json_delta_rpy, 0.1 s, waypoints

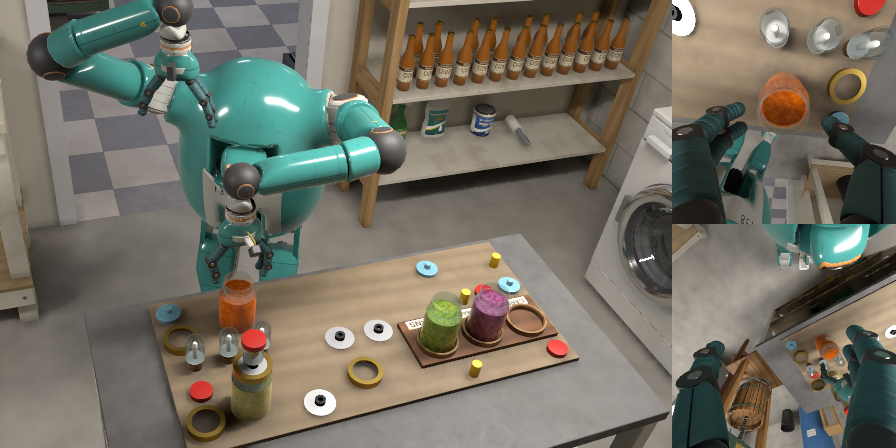R 282 -114 398, 0 0 -100, 0 100 0, 126, tips 0 -75 146, 12 74 147, -12 74 147. L 482 60 163, 0 0 -100, 52 -86 0, 82, tips 0 50 145, 12 -49 147, -12 -49 147. Base. Camera 1642 264 1259, -78 -1 -63, -10 99 10

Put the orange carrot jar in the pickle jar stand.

{"right": {"position": {"x": 0.3, "y": -0.3, "z": 0.3}, "rotation": {"roll": -0.1, "pitch": -0.1, "yaw": 0.0}}, "left": {"position": {"x": -0.3, "y": -1.5, "z": -9.5}, "grip": 0.56, "thumb": {"thumb_x": 0.0, "thumb_y": -7.0, "thumb_z": 0.0}, "index": {"index_x": 0.0, "index_y": 5.0, "index_z": 0.0}, "middle": {"middle_x": 0.0, "middle_y": 5.0, "middle_z": 0.0}}, "base": {"forward": -0.2, "left": 0.0, "turn_left": 0.0}}
